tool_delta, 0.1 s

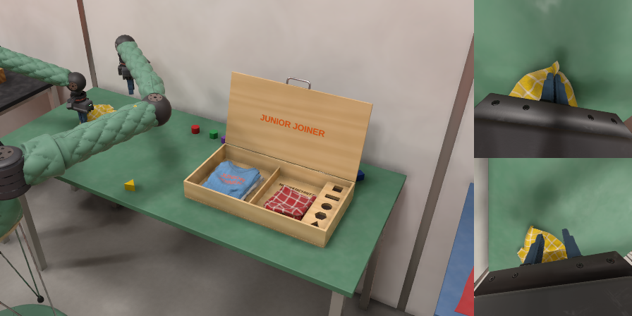R -478 970 1983, 0 100 0, 10 0 -99, 36. L -711 1125 1948, 0 100 0, -91 0 43, 2. Base. Camera 1172, 0 56 83, 100 0 0

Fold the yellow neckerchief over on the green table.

R500500500 L522493501500500486502 B500500500
